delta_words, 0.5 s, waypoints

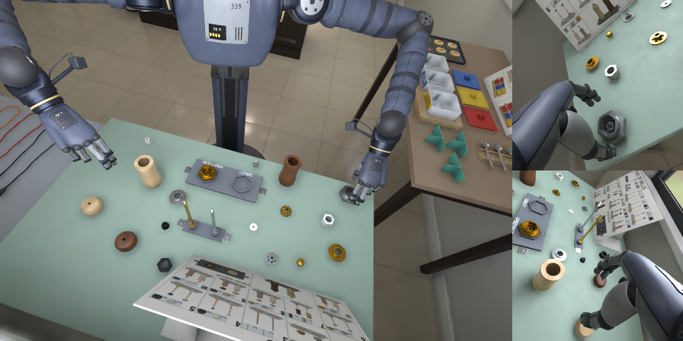R -345 518 372, 0 100 0, 78 0 -63, 68, tips 15 5 124, 24 88 125, 7 88 125, -10 40 66, -22 39 59. L 372 658 388, 0 100 -1, 28 1 96, 76, tips 15 -1 124, 24 -92 126, 6 -92 125, -10 -40 66, -22 -39 59. Base. Camera 711, 7 83 55, 100 -9 0

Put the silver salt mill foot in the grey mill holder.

R left 3 down 1 near 1 tipaway 0 open 1i500501500m500500500r500500500l501500499 L down 10 away 1 tipaway 0 close 10t500495500i500504500m500504500r500500500l500500500 B500500500
